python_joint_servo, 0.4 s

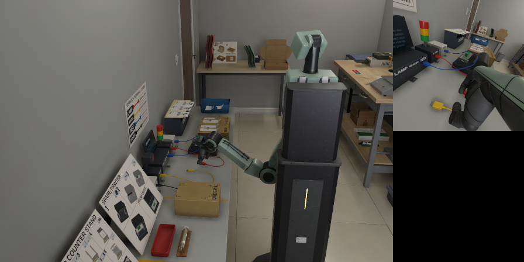R joints -80 15 110 -32 -95 73, 277 544 65, -1 36 -93, 100 4 1, 14, tips 23 33 129, 23 80 130, 7 52 89, -13 49 79. Torso joints 576. Base. Camera -1513 277 1059, 90 14 -40, 14 -99 -3
arm.servo_j([-1.398, 0.265, 1.912, -0.564, -1.658, 1.281])
arm.gripper.move(0.014)
arm.move_thumb(0.023, 0.033, 0.129)
arm.move_index(0.023, 0.080, 0.130)
arm.move_middle(0.007, 0.052, 0.089)
arm.move_ring(-0.013, 0.049, 0.079)
torso.move(0.576)
base.move(0.000, 0.000, 0.000)

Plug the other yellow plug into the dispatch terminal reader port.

arm.servo_j([-1.414, 0.269, 1.908, -0.553, -1.650, 1.281])
arm.gripper.move(0.015)
base.move(0.000, 0.000, 0.001)
